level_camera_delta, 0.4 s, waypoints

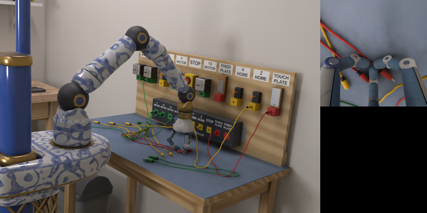R 135 582 1685, 0 100 0, 98 0 -21, 8, tips 0 -17 131, 8 4 133, -8 4 133. Base. Camera 582, 2 23 97, 100 -7 0

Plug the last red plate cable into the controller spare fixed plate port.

R500504500500500500492t500500500i496499498m506497499 B500500500
